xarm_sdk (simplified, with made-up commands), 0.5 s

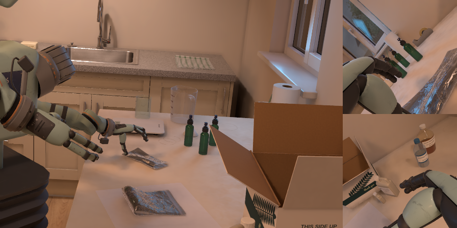R 494 -50 374, -25 86 -44, 94 9 -34, 81, tips 13 -10 103, 18 89 104, 3 90 105. L -13 617 44, 19 50 -85, -29 -79 -53, 74, tips 13 6 104, 18 -80 105, 3 -81 105. Camera 1213 -625 717, -62 72 -30, 74 67 8
right.set_servo_cartesian([494.2, -50.1, 373.8, -142.8, -56.1, 63.5])
right.set_gripper_position(850)
right.move_thumb(12.6, -10.3, 103.3)
right.move_index(17.8, 89.0, 104.3)
right.move_middle(3.4, 89.6, 105.3)
left.set_servo_cartesian([-13.4, 616.5, 44.4, -147.8, -0.1, -20.2])
left.set_gripper_position(783)
left.move_thumb(13.2, 6.3, 103.7)
left.move_index(17.7, -80.5, 105.4)
left.move_middle(3.4, -80.7, 105.2)

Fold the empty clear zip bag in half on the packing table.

right.set_servo_cartesian([494.0, -50.6, 374.0, -142.9, -56.1, 63.5])
left.set_servo_cartesian([30.4, 606.2, 90.9, -147.3, -0.1, -21.7])
left.set_gripper_position(742)
left.move_thumb(13.2, 2.3, 104.7)
left.move_index(17.6, -80.7, 105.4)
left.move_middle(3.5, -80.5, 104.8)
